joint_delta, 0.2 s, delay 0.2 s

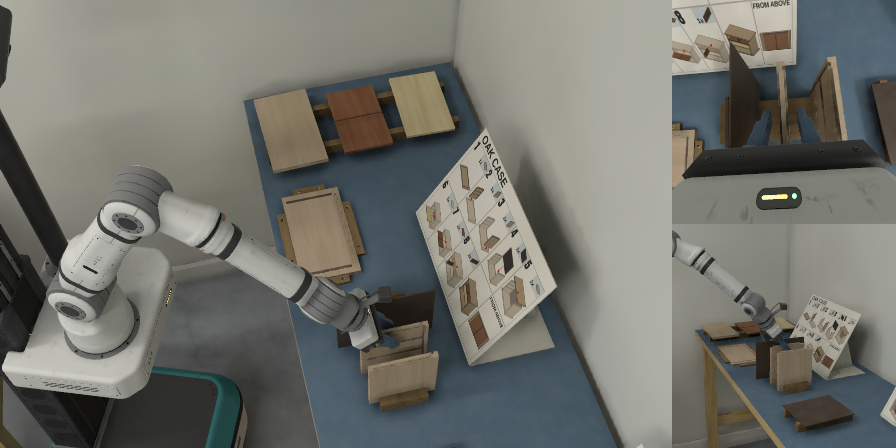R joints 6 26 104 41 23 -61, 691 -4 152, 53 21 -82, 36 -93 0, 36. Torso joints 449. Base. Camera 766 -843 1680, -12 58 -81, 99 14 -4

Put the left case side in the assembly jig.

R500519511552477443500
